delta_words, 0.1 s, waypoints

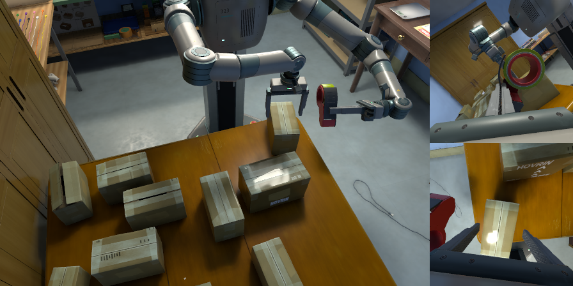R 244 909 910, 1 100 0, -100 1 -1, 122. L 418 862 868, -100 0 -1, 0 52 85, 3. Base. Camera 1085, -3 77 64, 100 4 0

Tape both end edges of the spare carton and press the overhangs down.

R right 5 up 2 tipleft 1 L near 1 tipaway 0 close 3 B500500500
